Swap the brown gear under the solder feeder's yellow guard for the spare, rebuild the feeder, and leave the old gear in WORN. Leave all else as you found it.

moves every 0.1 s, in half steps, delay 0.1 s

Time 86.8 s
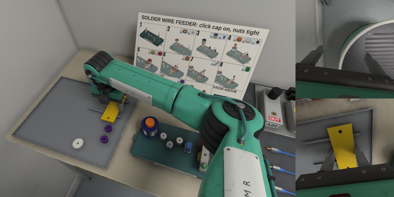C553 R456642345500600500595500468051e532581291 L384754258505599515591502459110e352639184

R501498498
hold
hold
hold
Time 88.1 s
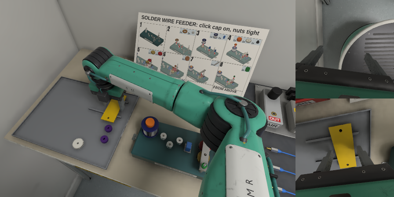C553 R457635345500600499595500468041e533576292 L384754258505599515591502459110e352639184

R529394473
R550402454
R573426435500502500500
R588454424
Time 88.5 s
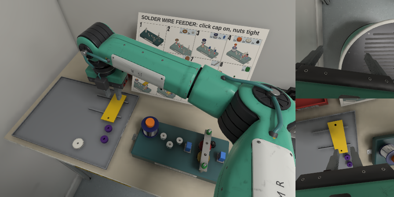C553 R463616340500600500595500468030e541568290 L384754258505599515591502459110e352639184

R596478417
R598494413
R598500411
R598500413
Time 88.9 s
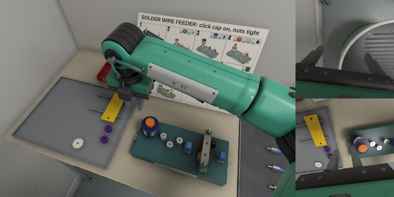C553 R485610321500600501595500468030e567566272 L384754258505599515591502459110e352640184

R598500411
R598500411
R598500411
R595504414
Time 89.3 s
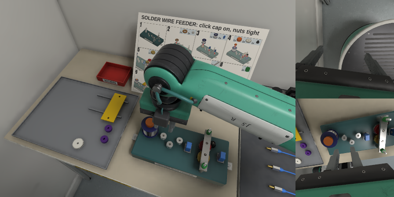C553 R507610303500600501595500468030e585565248 L384754258505599515591502459110e352640184

R592510417
R579518427
R556524450
R529524473
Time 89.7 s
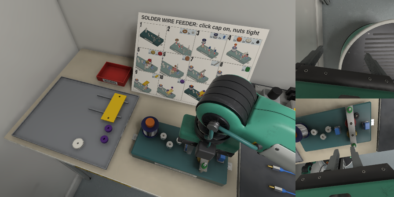C553 R525613287500600500595500467030e595564224 L384754258505599515591502459110e352640184

R509514489
hold
hold
hold
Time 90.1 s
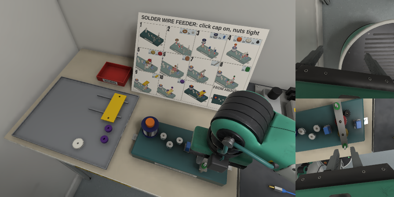C553 R528615285500600500595500467030e596564222 L384754258505599515591502459110e352640184

R498506499
R498516499
R499526497
R499532497
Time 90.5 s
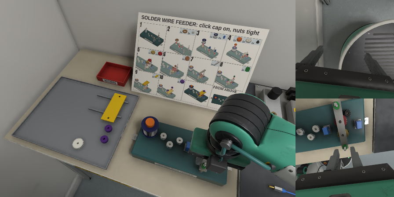C553 R528619285500600500595500467030e595565222 L384754258505599515591502459110e352640184

R498528499
R498520499
R498510499
hold
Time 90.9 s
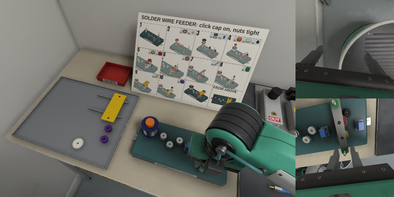C553 R528624285500600500595500467030e595567221 L384754258505599515591502459110e352640184

hold
R499498497500500500470
hold
hold
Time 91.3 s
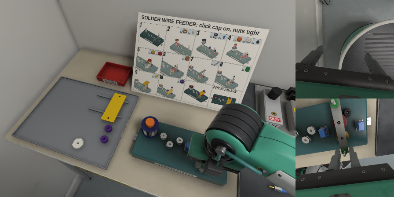C553 R528624285500600500595500467013e595567221 L384754258505599515591502459110e352640184

hold
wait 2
R498484499
R498472499
R498460499
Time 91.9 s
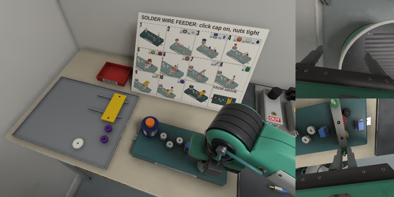C553 R528622285500600500595500467013e595566221 L384754258505599515591502459110e352640184

R493454501
R465452507
R431456514e481496577
R402470521e465500609
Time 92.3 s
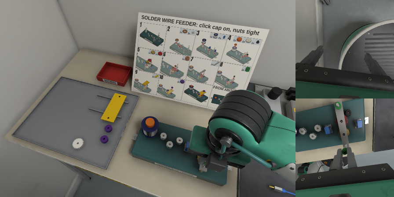C553 R523613286500600500595500467013e593564230 L384754257505599515591502459110e352640184

R384484527
R375494528
R375498528
R378498527
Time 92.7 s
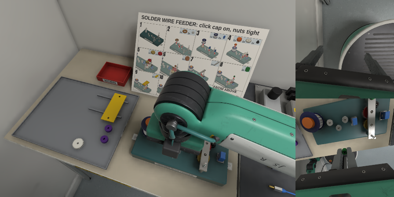C553 R498610292501600499595499468013e580567257 L384754258505599515591502459110e352640184

R378498527
R376502526
R379508525
R386528523
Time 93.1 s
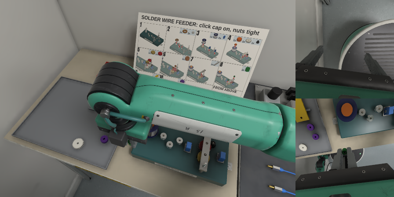C553 R472611298501600499595499467013e558570280 L384754258505599515591502459110e352640184

R397554522
R421584517501498503500
R450602511
R477598503
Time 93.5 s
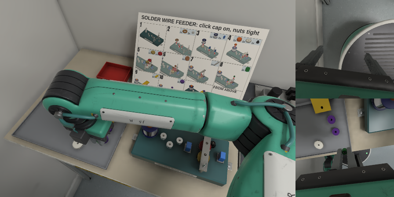C553 R452624302501600499595499468013e542579287 L384754258505599515591502459110e352640184

R494584500
R501558498
R503536497
R503520497
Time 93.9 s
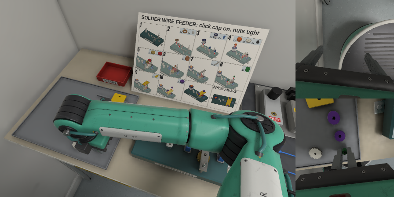C553 R450640303500600500595500468013e541586285 L384754258505599515591502459110e352640184

R501510498
hold
hold
R501500498
hold
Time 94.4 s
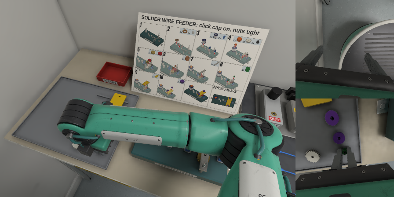C553 R450642303500600500595500468013e541587285 L384754258505599515591502459110e352640184

R501500498500500500514
hold
hold
hold
R501488498
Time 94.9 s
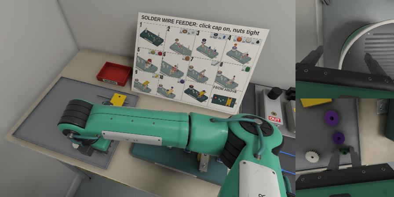C553 R450643303500600500595500468027e541587285 L384754258505599515591502459110e352640184

R501468498
R501444498500500500503
R503422499
R517406501
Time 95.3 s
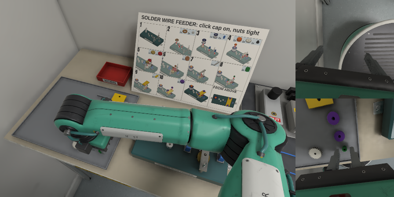C553 R450634303500600500595500468030e542581287 L384754258505599515591502459110e352640184

R539400501
R564408503
R589430505
R611456506
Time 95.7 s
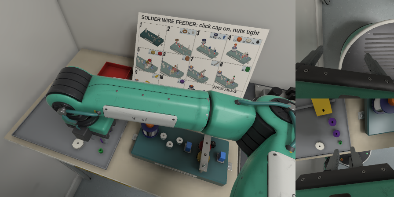C553 R458616304500600500595500468030e548573285 L384754258505599515591502459110e352640184

R619478507
R619492507
R621498508
R619500507501502498500
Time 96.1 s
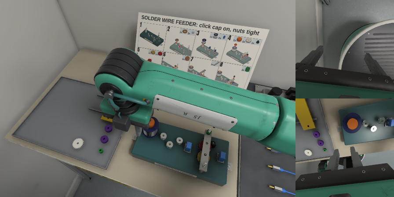C553 R483610305499600500595500468030e568568271 L384754258505599515591502459110e352640184

R621500508
R619498507
R619500507
R617504506
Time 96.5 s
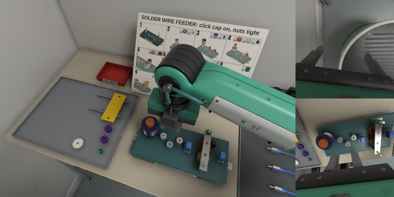C553 R512610308499600500595500468030e586566248 L384754258505599515591502459110e352640184

R612512506
R589518505
R555524504
R527520503
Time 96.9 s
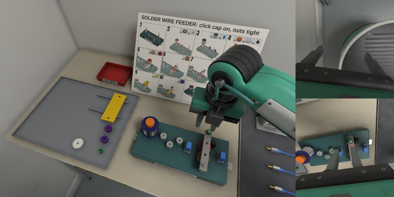C553 R534613309499600500595501468030e591566236 L384754258505599515591502459110e352640184

hold
R499500497
hold
hold
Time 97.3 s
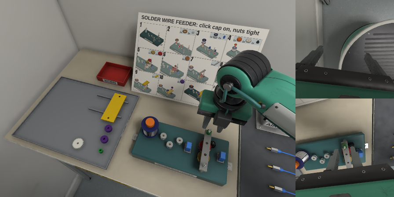C553 R536616309500600500595500467030e592566235 L384754258505599515591502459110e352640184

R498506499
R498514499
R496526498
R496534498
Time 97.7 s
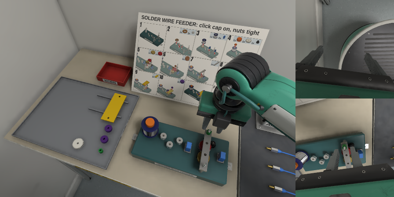C553 R536618309500600500595500467030e591567235 L384754258505599515591502459110e352640184

R498530499
R498518499e499500502
R498508499
hold
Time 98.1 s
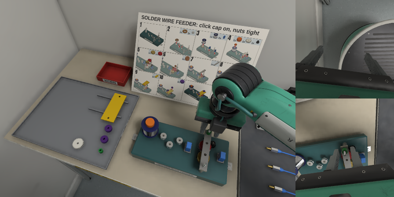C553 R536624310500600500595500467030e591568235 L384754258505599515591502459110e352640184

hold
R499498497500500500470
hold
hold
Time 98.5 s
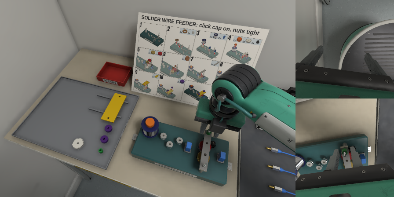C553 R536624309500600500595500467014e591568235 L384754258505599515591502459110e352640184

R496496498
hold
hold
hold
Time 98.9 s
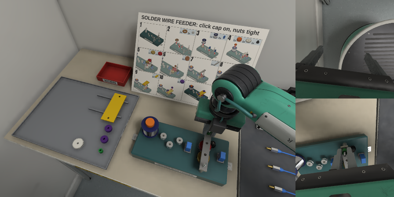C553 R536624309500600500595500467013e591568235 L384754258505599515591502459110e352640184

R498486499
R498472499
R498460499
R492452499
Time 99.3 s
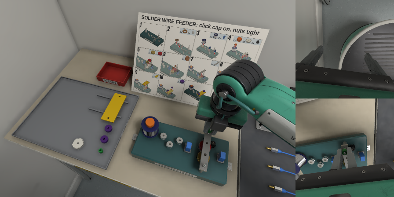C553 R536619309500600500595500467013e591566235 L384754258505599515591502459110e352640184

R463452506
R427458513
R398470520
R380484523
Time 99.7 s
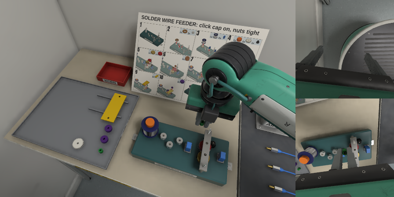C553 R523611312500600500595500467013e587565246 L384754258505599515591502459110e352640184

R371494523
R371498522e430504599
R370498521
R371498522
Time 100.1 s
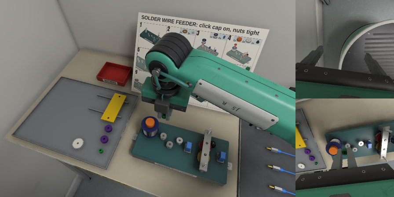C553 R495610317500600500595499467013e572567267 L384754258505599515591502459110e352639184

R373498522
R371498523
R373500522
R373506522
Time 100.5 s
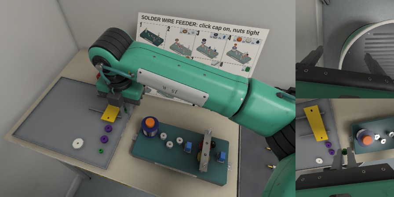C553 R471610322500600499595499467013e557568281 L384754258505599515591502459110e352640184

R380526521
R390550519
R416580514
R442602508
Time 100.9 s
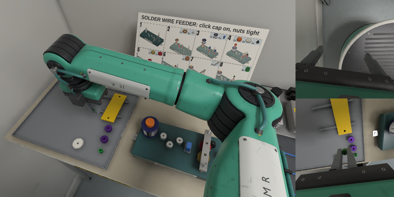C553 R446618326501600499595499467013e534570293 L384754258505599515591502459110e352639184

R472602504
R492588499502498501500
R502562496
R503536497
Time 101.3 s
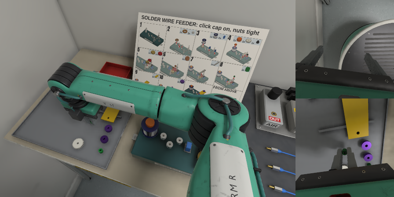C553 R440640327501600500595499468013e526582293 L384754258505599515591502459110e352639184

R503518499
R503510499
hold
hold
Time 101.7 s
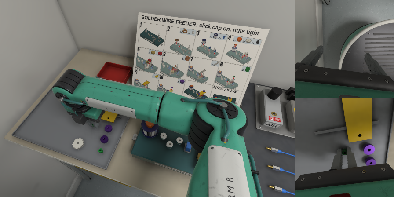C553 R440642328500600500595500468013e526583292 L384754258505599515591502459110e352639184

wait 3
R503500497
hold
R503500497
hold
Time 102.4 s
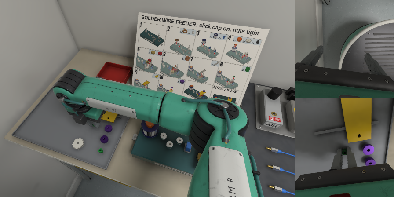C553 R440642327500600500595500468013e526583292 L384754258505599515591502459110e352639184

hold
R501500498500500500514
hold
hold
hold
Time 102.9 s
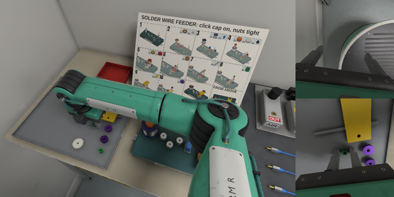C553 R441643327500600500595500468027e526583292 L384754258505599515591502459110e352640184

R501496498
R501480498
R501458498500500500511
R505430498
R510408496
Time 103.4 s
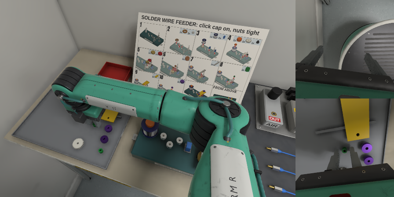C553 R441637327500600500595500468037e527579293 L384754258505599515591502459110e352639184

R531394489
R556394480e554456490
R585418469
R610446462
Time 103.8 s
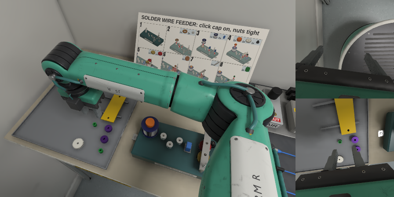C553 R449615325500600500595500468038e539570291 L384754258505599515591502459110e352640184

R622472458
R627488456
R628498454
R625500455
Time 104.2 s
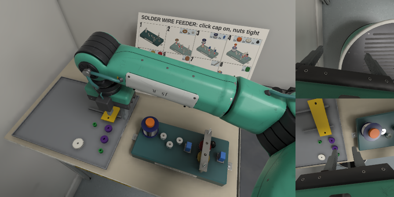C553 R472610317500600501595500468038e557568281 L384754258505599515591502459110e352640184

R625500455498502499500
R625500455
R625502455
R625502455
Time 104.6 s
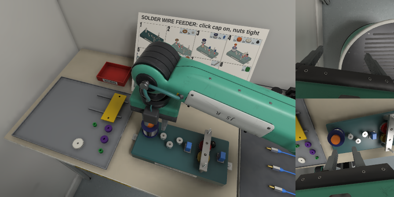C553 R502610307500600500595500468038e582566254 L384754258505599515591502459110e352640184

R623506456
R613512459
R584522470
R549526482
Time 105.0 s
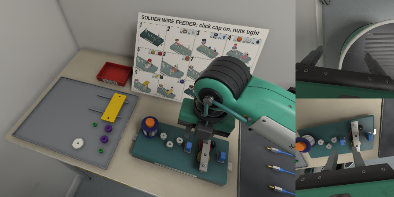C553 R525612299500600500595500468038e592565235 L384754258505599515591502459110e352640184

R521518491
hold
R498500499
hold
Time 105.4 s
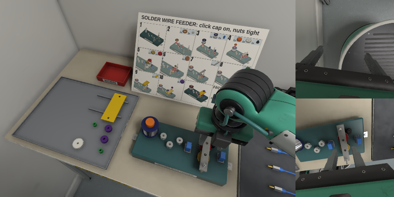C553 R532616297500600500595500468038e594565228 L384754258505599515591502459110e352640184

hold
hold
R496496498
R494496500
hold
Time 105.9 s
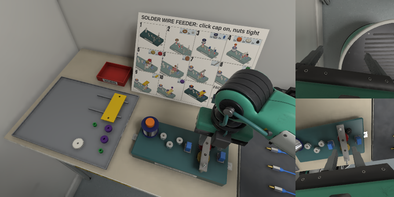C553 R532616297500600500595500467038e594565228 L384754258505599515591502459110e352640184

hold
hold
R496508498
R496522498
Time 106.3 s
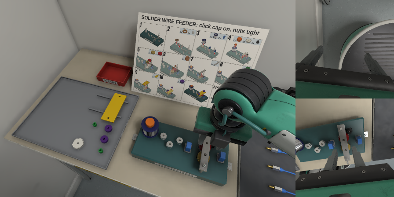C553 R532616297500600500595500467038e594566228 L384754258505599515591502459110e352640184

R498538499
R499548497
R499542497
R496528498
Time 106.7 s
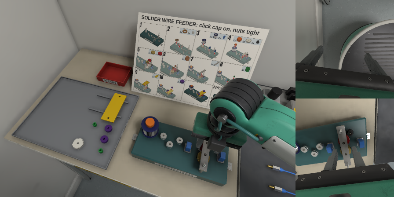C553 R532625297500600499595500467038e593569228 L384754258505599515591502459110e352640184

R496512498
hold
R499498497
R499498497500500500462
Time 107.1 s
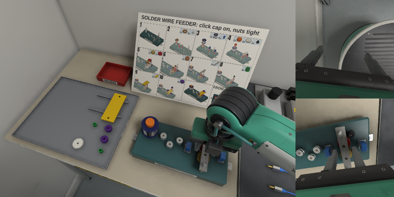C553 R532627297500600500595500467038e593570228 L384754258505599515591502459110e352640184

hold
R498498499
hold
hold
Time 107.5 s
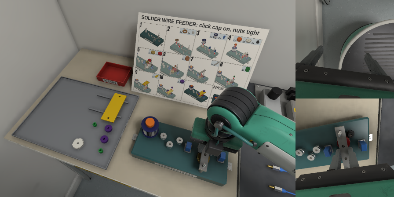C553 R532628297500600500595500467019e593570228 L384754258505599515591502459110e352640184

hold
R498480499e501488503
R498460499e504478502
R498446499
R493440501
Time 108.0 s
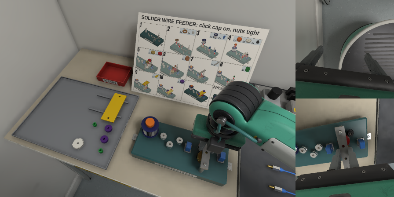C553 R532621297500600500595500467019e594566228 L384754258505599515591502459110e352640184

R470442515
R443452532
R416468549
R397482559
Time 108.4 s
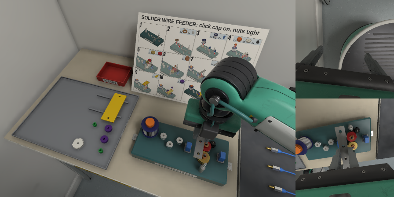C553 R524611302500600499595500467019e591565236 L384754258505599515591502459110e352640184

R389492562
R391496562
R392498561
R392498561
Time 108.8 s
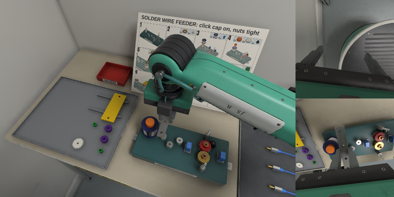C553 R498610317500600499595499467019e573568266 L384754258505599515591502459110e352640184

R391498562e410496590
R391498562
R391498562
R393500563
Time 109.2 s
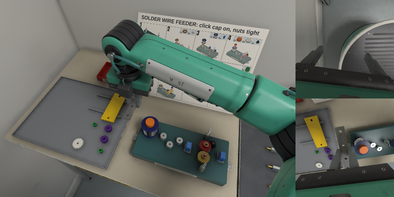C553 R474610331500600499595499467019e552567284 L384754258505599515591502459110e352640184

R393502563
R394508561
R400528557
R410552553
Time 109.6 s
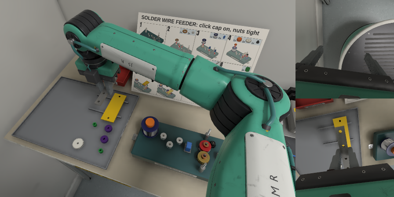C553 R451613344500600498595499467019e529567295 L384754258505599515591502459110e352640184

R433580539504498502500
R456600527
R479598513
R495584502
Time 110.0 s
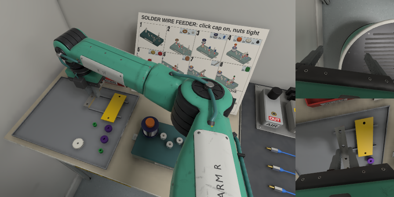C553 R440630351500600499595499468019e517573297 L384754258505599515591502459110e352640184

R503556499
R503534497
R503518499
R503510499
